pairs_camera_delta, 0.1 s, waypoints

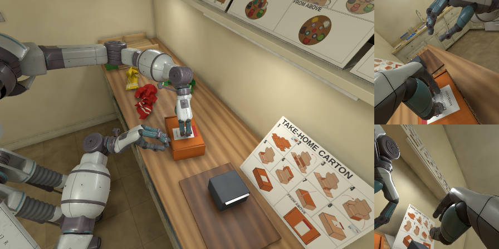R -93 76 772, 90 36 24, 42 -62 -66, 26, tips 21 35 153, 30 81 155, 6 81 155. L -21 24 967, -1 71 70, -25 -68 69, 24, tips 22 -36 153, 29 -80 155, 5 -80 154. Base. Camera 1659, 2 -71 -70

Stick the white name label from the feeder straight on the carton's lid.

R: position x=-1 y=-1 z=+1 rotation rx=-0.1 ry=+0.2 rz=+0.0 grip=-1 thumb thumb_x=-1 thumb_y=+0 thumb_z=+0 middle middle_x=+0 middle_y=+0 middle_z=+0 | L: position x=-26 y=+8 z=+0 rotation rx=-0.1 ry=-0.2 rz=-0.4 grip=+1 thumb thumb_x=+0 thumb_y=+0 thumb_z=+0 index index_x=+0 index_y=+0 index_z=+0 middle middle_x=+0 middle_y=+0 middle_z=+0 | base forward=+0 left=+0 turn_left=+0.0
